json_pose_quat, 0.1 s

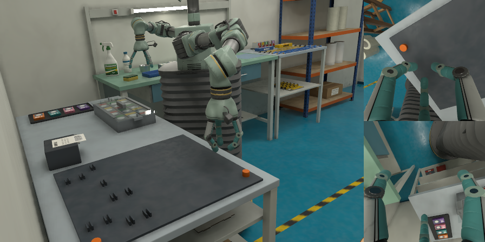R 385 -203 199, 0 0 -100, 10 100 0, 142, tips 0 -82 147, 71 41 147, -71 41 147. L -141 779 101, 1 0 -100, 71 70 1, 33, tips 0 25 147, 21 -12 146, -21 -12 146. Base. Camera -182 1588 478, 18 -92 -34, -98 -16 -8
{"right": {"position": [0.385, -0.203, 0.199], "rotation": [0.001, 0.048, 0.999, 0.002], "gripper": 0.142, "thumb": [0.000, -0.082, 0.147], "index": [0.071, 0.041, 0.147], "middle": [-0.071, 0.041, 0.147]}, "left": {"position": [-0.141, 0.779, 0.101], "rotation": [0.006, 0.388, 0.922, 0.001], "gripper": 0.033, "thumb": [0.000, 0.025, 0.147], "index": [0.021, -0.012, 0.146], "middle": [-0.021, -0.012, 0.146]}, "base": [0.000, 0.000, 0.000]}

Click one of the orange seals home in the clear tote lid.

{"left": {"position": [-0.198, 0.793, 0.072], "rotation": [-0.001, 0.383, 0.924, -0.001], "thumb": [0.000, 0.026, 0.146], "index": [0.022, -0.013, 0.147]}}
